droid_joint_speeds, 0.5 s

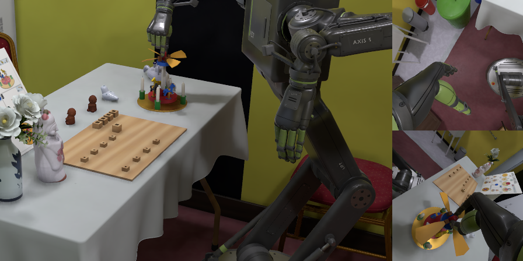R joints 107 111 -114 97 -61 75 98, 262 -505 936, -2 -2 -100, 45 89 -2, 6, tips 18 29 124, 16 54 126, 6 45 63, -10 43 56, -22 42 51. L joints 65 132 -69 137 101 -77 41, 140 429 1030, -46 -32 -83, -68 -47 56, 96, tips 15 12 123, 21 -106 124, 4 -106 125, -13 -107 122, -28 -104 102. Torso joints 452. Base. Camera 721 1685 1635, -24 -88 -41, -97 24 6

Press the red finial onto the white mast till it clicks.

[0.00, 0.00, 0.00, 0.00, 0.00, 0.00, 0.00, 0.90, -0.005, -0.045, 0.010, -0.007, 0.044, 0.016, 0.000, 0.000, 0.000, 0.000, 0.000, 0.000, 0.000, 0.000, 0.000, 0.00, 0.00, 0.00, 0.00, 0.00, 0.00, 0.00, 0.00, 0.000, 0.000, 0.000, 0.000, 0.000, 0.000, 0.000, 0.000, 0.000, 0.000, 0.000, 0.000, 0.000, 0.000, 0.000, 0.000, 0.000, 0.000, 0.000]
